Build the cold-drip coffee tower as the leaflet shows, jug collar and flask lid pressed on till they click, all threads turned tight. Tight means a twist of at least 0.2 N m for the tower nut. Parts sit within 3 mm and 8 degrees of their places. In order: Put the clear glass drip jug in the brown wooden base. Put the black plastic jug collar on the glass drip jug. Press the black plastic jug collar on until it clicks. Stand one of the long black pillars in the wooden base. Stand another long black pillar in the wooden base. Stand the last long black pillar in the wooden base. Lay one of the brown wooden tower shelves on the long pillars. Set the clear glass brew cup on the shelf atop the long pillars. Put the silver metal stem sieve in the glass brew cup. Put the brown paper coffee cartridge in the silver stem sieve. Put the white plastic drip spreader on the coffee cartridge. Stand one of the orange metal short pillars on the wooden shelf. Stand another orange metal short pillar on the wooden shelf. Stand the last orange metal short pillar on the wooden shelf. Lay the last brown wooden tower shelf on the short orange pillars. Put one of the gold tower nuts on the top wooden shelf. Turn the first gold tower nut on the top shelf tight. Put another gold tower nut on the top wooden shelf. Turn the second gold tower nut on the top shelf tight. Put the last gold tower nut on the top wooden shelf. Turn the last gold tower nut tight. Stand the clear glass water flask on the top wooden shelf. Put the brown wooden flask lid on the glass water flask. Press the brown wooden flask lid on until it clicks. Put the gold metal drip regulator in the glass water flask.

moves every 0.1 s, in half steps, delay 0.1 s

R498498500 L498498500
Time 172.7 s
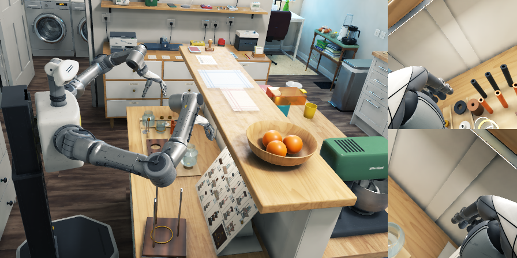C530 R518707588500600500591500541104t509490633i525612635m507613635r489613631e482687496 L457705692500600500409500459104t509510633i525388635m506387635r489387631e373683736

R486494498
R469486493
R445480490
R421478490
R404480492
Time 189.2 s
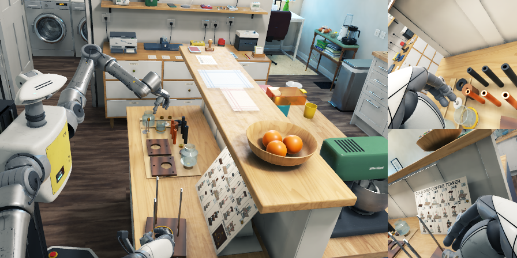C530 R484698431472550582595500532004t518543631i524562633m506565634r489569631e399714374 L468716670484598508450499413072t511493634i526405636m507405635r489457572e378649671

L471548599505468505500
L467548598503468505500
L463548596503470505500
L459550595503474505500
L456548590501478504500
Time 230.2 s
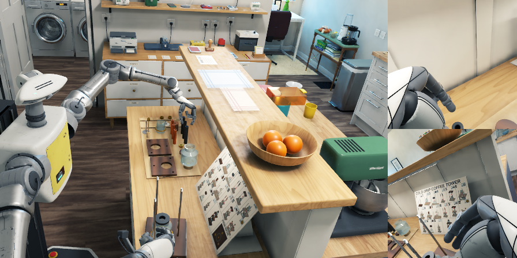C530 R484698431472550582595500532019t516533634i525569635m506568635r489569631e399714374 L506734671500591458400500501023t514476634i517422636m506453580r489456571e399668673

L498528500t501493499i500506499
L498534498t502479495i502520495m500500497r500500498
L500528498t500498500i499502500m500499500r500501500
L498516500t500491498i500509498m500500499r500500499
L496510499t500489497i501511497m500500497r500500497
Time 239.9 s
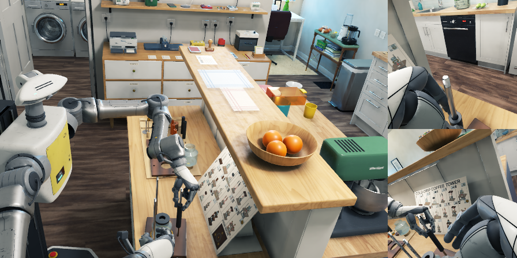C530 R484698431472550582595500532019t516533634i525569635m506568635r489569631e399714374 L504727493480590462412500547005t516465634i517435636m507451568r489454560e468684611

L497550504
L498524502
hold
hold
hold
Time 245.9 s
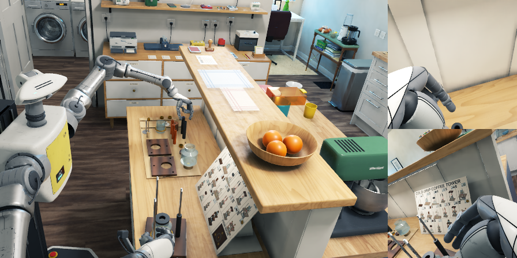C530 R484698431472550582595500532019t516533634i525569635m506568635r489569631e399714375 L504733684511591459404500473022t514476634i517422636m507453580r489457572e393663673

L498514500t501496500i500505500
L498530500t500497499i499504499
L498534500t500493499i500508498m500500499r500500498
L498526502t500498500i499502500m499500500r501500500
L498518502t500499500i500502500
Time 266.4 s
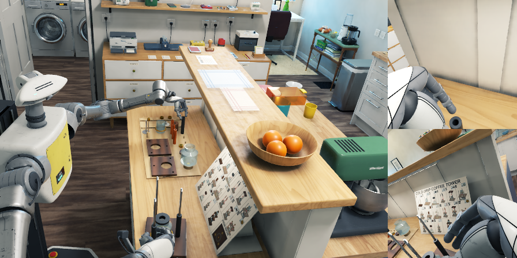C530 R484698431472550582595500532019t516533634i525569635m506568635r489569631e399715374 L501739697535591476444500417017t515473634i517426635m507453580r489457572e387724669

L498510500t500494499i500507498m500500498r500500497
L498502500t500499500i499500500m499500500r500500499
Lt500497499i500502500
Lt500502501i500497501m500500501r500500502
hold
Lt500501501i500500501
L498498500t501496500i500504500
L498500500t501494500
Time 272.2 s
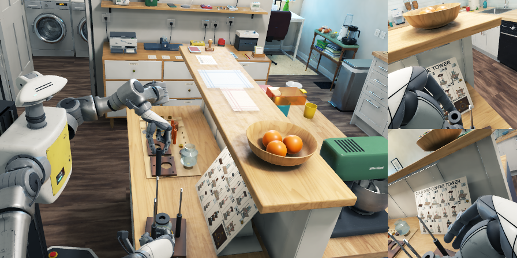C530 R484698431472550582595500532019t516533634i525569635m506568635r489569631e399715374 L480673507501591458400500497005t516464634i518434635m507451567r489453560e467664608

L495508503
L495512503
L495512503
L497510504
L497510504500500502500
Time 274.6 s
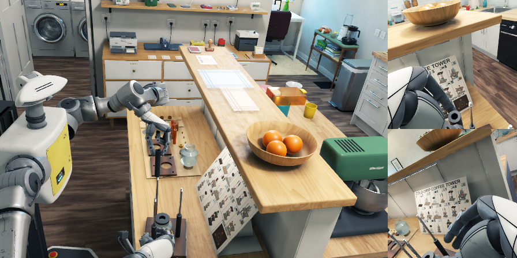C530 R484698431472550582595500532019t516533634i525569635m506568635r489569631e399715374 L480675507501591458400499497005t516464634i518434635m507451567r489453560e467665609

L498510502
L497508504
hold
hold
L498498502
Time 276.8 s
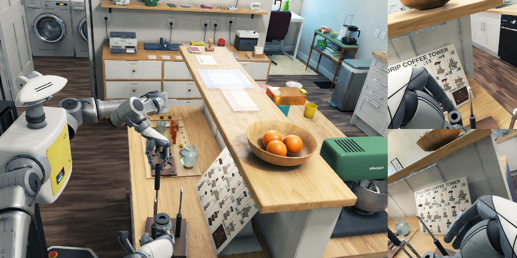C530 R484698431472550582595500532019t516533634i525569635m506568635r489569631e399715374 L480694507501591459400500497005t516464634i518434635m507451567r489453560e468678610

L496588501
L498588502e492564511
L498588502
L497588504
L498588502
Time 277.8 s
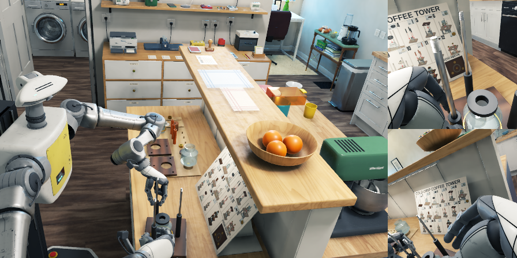C530 R484698431472550582595500532019t516533634i525569635m506568635r489569631e399715374 L480737507501591459400500497005t516464634i518434635m507451567r489453560e463710614

L498498502
hold
Lt502491498i501509498
Lt500497499i500503499
L498496502t500501500i500499500
hold
Lt500501500
L498496502i500499500
Lt499503500i500497500
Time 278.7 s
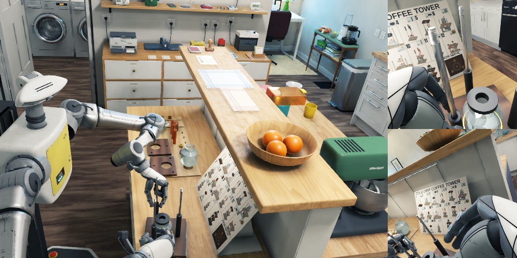C530 R484698431472550582595500532019t516533634i525569635m506568635r489569631e399715374 L480738507501591459400500497008t516465634i517431635m507451567r489453560e463710614

L498496502t499507500i500494500m500501504r500501503
L498492502t499507500i499495500m500502507r500503506
L498474502m500502508r500503507
L497452504m500501508r500502507
L497428504r500501505
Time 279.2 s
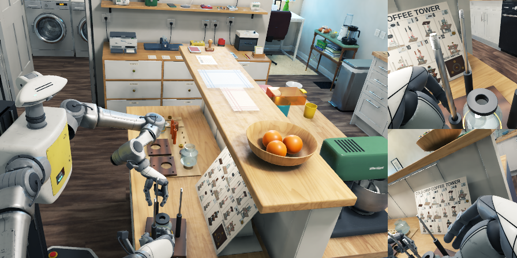C530 R484698431472550582595500532019t516533634i525569635m506568635r489569631e399715374 L480736507501591459400500497017t515472634i517426635m507453574r489456566e463709614

L500408502e518432491
L498396502m499499502r500500502e518418491
L498392502e514418488
L498396502e512424490
L498404502
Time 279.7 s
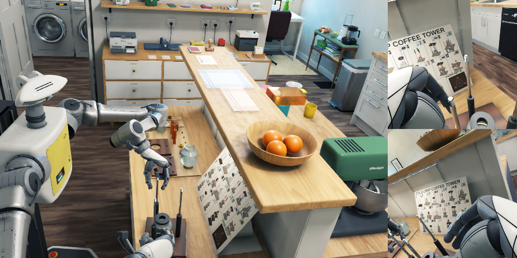C530 R484698431472549582595500532019t516533634i525569635m506568635r489569631e399715374 L480712507501591459400500497018t515473634i517425635m507453580r489457571e467692612

L498426502
L500446502
L498474502
hold
L498498502
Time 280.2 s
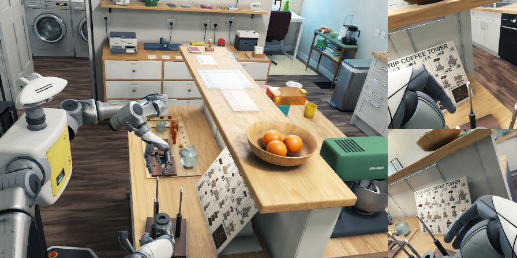C530 R484698431472550582595500532019t516533634i525569635m506568635r489569631e400716374 L480696507501591459400500497018t515473634i517425635m506453580r489457571e468680610

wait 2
Lt499504501i500495501m500500505
Lt497515502i500485502m499496523
Lt495528501i503472501m498472546
Lt495531498i507470498m498446548
Lt497523497i506480498m500445531
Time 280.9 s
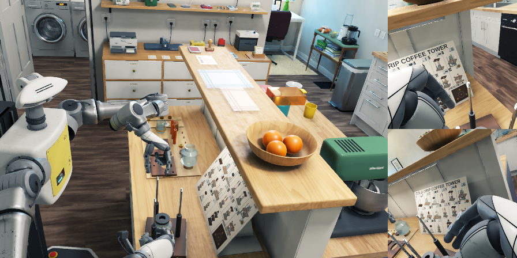C530 R484698431472550582595500532019t516533634i525569635m506568635r489569631e400716374 L480696507501591459400500497042t512487636i517409638m505449605r489457571e468680610

Li506489498m502460509
Lm502481501
hold
L499498506t500497501i501502501m501503500
L509504522502504500500t501493501i500505501m500509500
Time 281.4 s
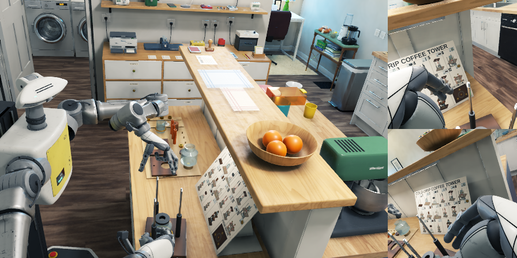C530 R484698431472550582595500532019t516533634i525569635m506568635r489569631e400716374 L480696507501591459400500497104t509510633i525387635m506388636r489457571e468680610

L518512543502508500500t502490501i500508501m500511500
L524522570502512500500t502489500i500510500m500510500
L525530591504516499500t501491499i500510499m500510499
L521536600504520499500t501492500i500509500m500505500
L515536603506522499500t500497500i500503500m500504500
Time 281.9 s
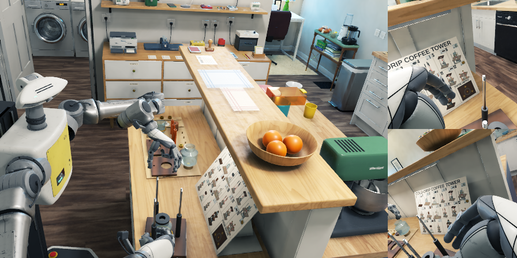C530 R484698431472550582595500532019t516533634i525569635m506568635r489569631e400716374 L485700520498592461400500505079t511496634i525400636m507402635r489457571e462685626

L511538603506522499500t500497500i500504500m500502500
L509538602506522499500t500497500i500501500
L506538604506526499500t500501500i500499500
L504538606506528499500t500499500i500501500
L502538606509530497500t500496500i500503500m500502500r500500499e411486569
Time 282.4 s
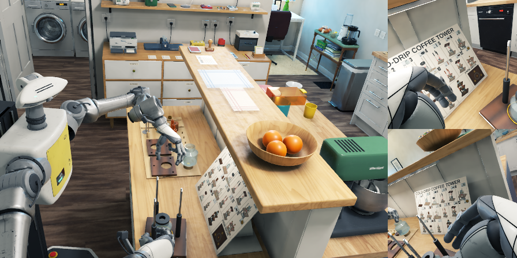C530 R484698431472550582595500532019t516533634i525569635m506568635r489569631e400716374 L488711548491594468404500527069t512491634i525405636m507406635r489457571e440691652

L498538605509530495500t500499500i500500499m500501500r500500501e412478559
L497538603509532495500i500499500r500500501
L495540602509534495500i501500500m500499500r500500501
L493540602509536495500i500501500
L490540604509536495500
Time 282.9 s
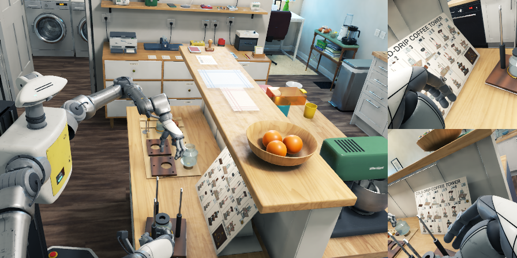C530 R484698431472550582595500532019t516533634i525569635m506568635r489569631e399715374 L488720572487597477414500551068t512490634i525405635m507408635r489457572e417685668

L488538603507536493500
L486538603507538493500
L485538601507538491500
L483540601507536491500
L480540602507534493500
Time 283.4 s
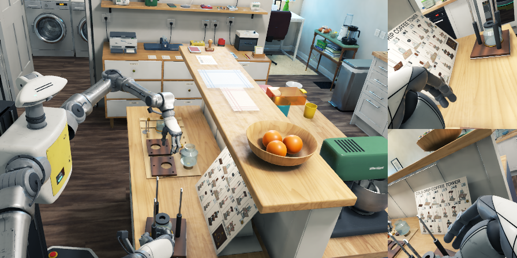C530 R484698431472550582595500532019t516533634i525569635m506568635r489569631e400715374 L485732603488599489438501578068t512491634i525407635m507407635r489457572e401680674

L478540602507532493500
L474542601505532493500
L473542601505530495500
L471540601505528495500
L469540598505526495500e486500502
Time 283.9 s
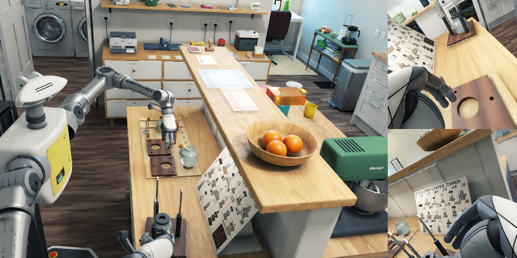C530 R484698431472550582595500532019t516533634i525569635m506568635r489569631e400715374 L479743629493600496463501593068t512491634i525407635m507407635r489457572e393678675

L465542598505524495500e486500502
L461540597505522497500e486506502
L456538592503520496500e488506502
L453536582503518496500e488506502
L456528562502514498500e492498501
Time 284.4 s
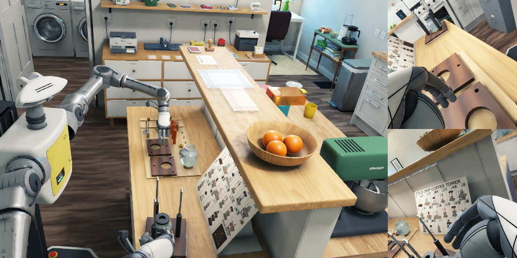C530 R484698431472550582595500532019t516533634i525569635m506568635r489569631e400716374 L470754655499600499482501598068t512491634i525407635m507407635r489457572e388678676

L466518539502508500500e494500501
L481508517502504500500
L491502505
hold
hold
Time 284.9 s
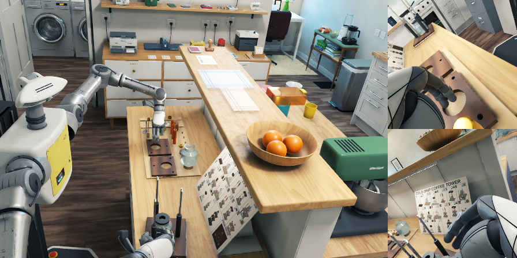C530 R484698431472550582595500532019t516533634i525569635m506568635r489569631e400716374 L463758665500600499489501599068t512491634i525407635m507407635r489457572e385677676

hold
hold
L498500498
hold
L498498498
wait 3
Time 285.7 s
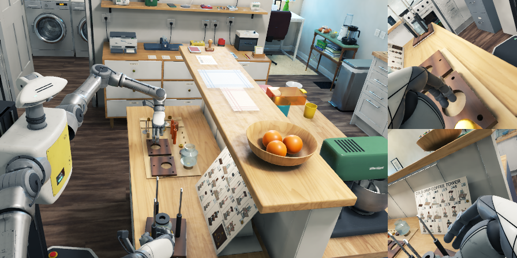C530 R484698431472550582595500532019t516533634i525569635m506568635r489569631e400716374 L463758664500600500489500599068t512491634i525407635m507407635r489457572e385677676

L498512500t500497500i500504500m500503500
L498524498t501496500i500506500m500505500
L498526498
L498520500i500501500m500501500r500500499
L496512499t500494500i500503500m500503500r500500498
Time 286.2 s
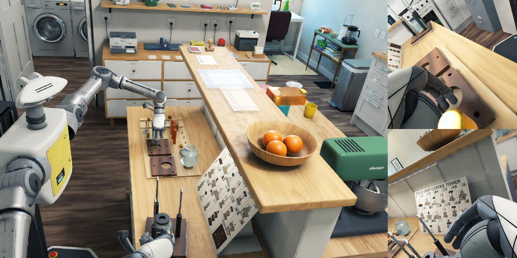C530 R484698431472550582595500532019t516533634i525569635m506568635r489569631e400716374 L463763664500600500489500599060t512487634i525412635m507411635r489457572e386679676

L496506499t500501500i500500501m501500500r500500499
L498502500t500496500i500503500m500503500
Lt500501500i500499500m500499500r500500501
Lm499500500
Lm500499500
Lt500498500i500502500m500502500
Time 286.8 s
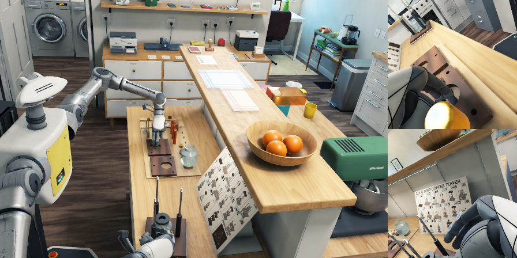C530 R484698431472550582595500532019t516533634i525569635m506568635r489569631e400716374 L463764664500600500489500599057t513485634i525412635m507412635r489457571e386681677

L498500498t501495500i500505500m500505500
Lm500505500
L498500500t500500499i500505500m500505500
Lt500501500i500505500m500505500
L498500500500502500500i500501500m500505500
Lt500494500i500502500m500502500
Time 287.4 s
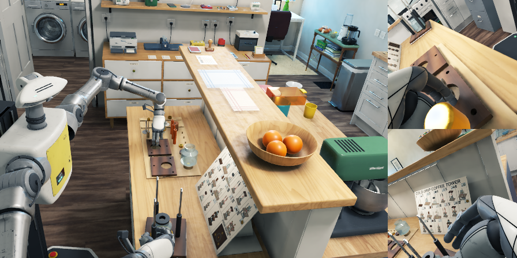C530 R484698431472550582595500532019t516533634i525569635m506568635r489569631e400716374 L463765664500600500490500599049t513484634i525419636m507419635r489457571e386681677

Lt501481497i499506499m500505498r500500497
L498496500t503471494i499512498m500509497
L498480498t502471493i499514497m500512496r500500497
L499458492t502471493i499517497m499514496r500500497
L503438470t502472493i499517496r500500497
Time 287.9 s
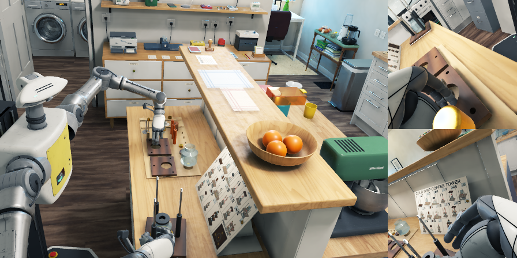C530 R484698432472550582595500532019t516533634i525569635m506568635r489569631e400716374 L463762664500600500490500600044t514480634i525419636m507420635r489457568e386680676

L506428446t502472493r500500497
L509426427500502500500t502471493r500499497
L511428417t502471493r500499497
L511432413498502500500t502470493r500499497
L512436409498504500500t502470492i499515497r500499497
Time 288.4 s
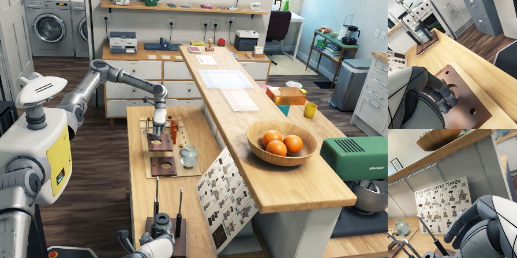C530 R484698431472550582595500532019t516533634i525569635m506568635r489569631e400716374 L466745647500600501491499600044t513481634i526420635m507421635r489456563e385670675

L512438407t502470492
L512440407498502500500t502470492r500499499
L514442407498502500500t502471493r500498499e531516499
L512446405498504500500t502471493
L513446403t502471493
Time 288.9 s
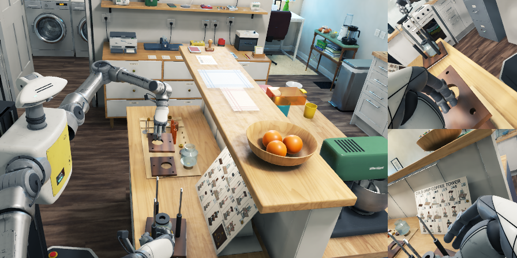C530 R484698431472550582595500532019t516533634i525569635m506568635r489569631e400716374 L470729623499600501494498600044t514480634i526420635m507421635r489454560e389671675

L513448403496504497500t502471493
L513448403496504497500t502471493
L515450403498504500500t502471493
L513450401498504500500t502471493
L513452401498504500500t502471493
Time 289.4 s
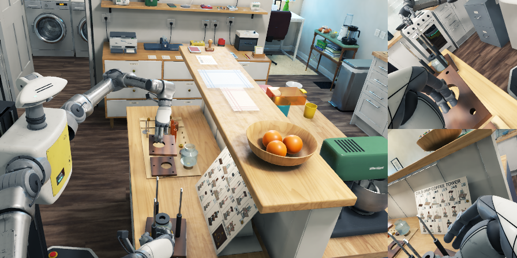C530 R484698431472550582595500532019t516533634i525569635m506568635r489569631e400716374 L474716597499600501498499600044t514480634i526420635m507421635r489453560e405679672

L513452401498504500500t502471493e585512462
L513454403498504500500t502471493
L511454401498504498500t502471493
L513456401496504497500t502471493
L513458401496504499500t502471493
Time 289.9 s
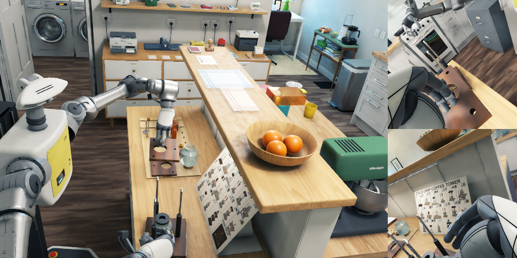C530 R484698431472550582595500532019t516533634i525569635m506568635r489569631e400716374 L478704570500600501501499600044t514480634i526420635m507421635r489453560e429682661

L513460401498504500500t502471493
L513460399t502471493
L513462399498502498500t502471493
L513466399496504497500t502471493
L513468399t502471492e560476414
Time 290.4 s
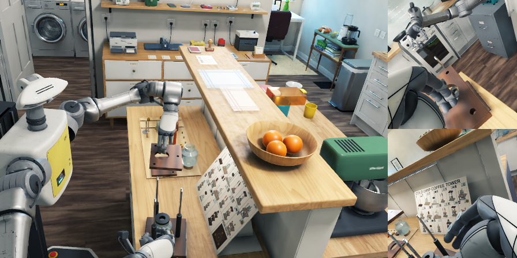C530 R484698431472550582595500532019t516533634i525569635m506568635r489569631e400716374 L483694543499600501504499600044t514480634i526420635m507421635r489453560e451679642

L514472397498502500500t502471492
L514476397498502498500t502471493
L516486397t502471493
L515494401496502497500t502471493
L512512421t502471492
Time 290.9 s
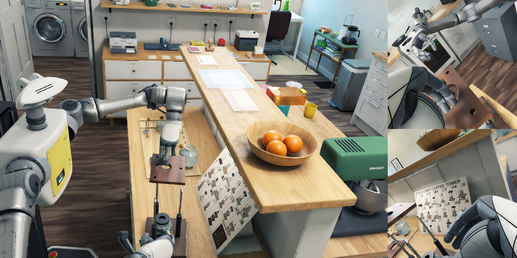C530 R484698431472550582595500532019t516533634i525569635m506568635r489569631e400716374 L487688515499600502507498600044t514480634i526420635m507421635r489453560e465673617

L508528447t502471492
L504536474t502471492
L501536494t502471493
L499524504498500500500t502471493
L499508504t501471493
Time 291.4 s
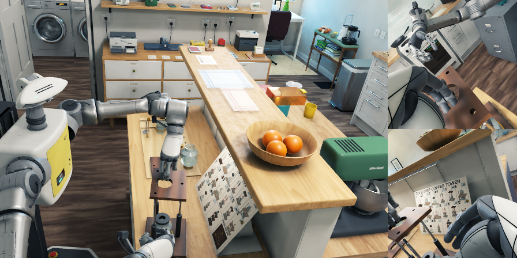C530 R484698431472550582595500532019t516533634i525569635m506568635r489569631e400716374 L489696504500600501507499600044t514480634i526420635m507421635r489453560e469676607

Lt501471493
Lt501471492
Lt501471492
Lt501471492
L497496506t501471493
L497496506t501471493
